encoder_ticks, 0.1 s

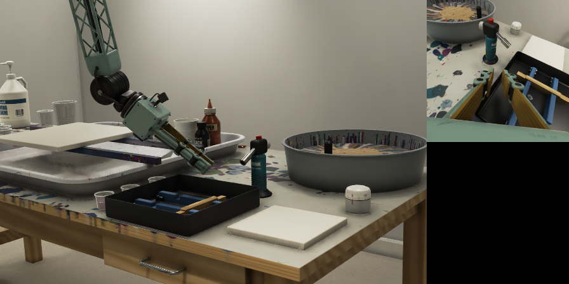R joints 7 59 108 66 -44 -15, 868 -322 879, 34 -69 -64, -89 -45 0, 24. Torso joints 224. Base. Camera -361 -1372 1236, 76 62 -18, 63 -78 -4
2129,2722,3279,2804,1547,1879,24,224,0,0,2048

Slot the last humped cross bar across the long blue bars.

2090,2738,3196,3012,1536,1767,24,224,0,0,2048
